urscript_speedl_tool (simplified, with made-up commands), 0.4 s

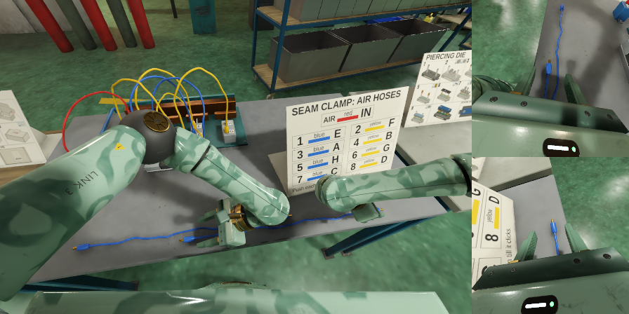R 402 503 222, 80 58 12, 14 1 -99, 56. L -91 514 146, -81 58 -9, -12 0 99, 56. Base. Head 0 52. Camera 572, 0 78 62, 100 0 0

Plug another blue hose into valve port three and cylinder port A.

right: speedl(in_tool([-0.022, 0.001, 0.018, 0.00, 0.03, -0.01]), a=5)
right: rq_move(126)
left: speedl(in_tool([0.000, 0.000, 0.000, 0.00, 0.00, 0.00]), a=5)
left: rq_move(125)
set_base([0.000, 0.000, 0.000])
set_head([0.00, 0.00])
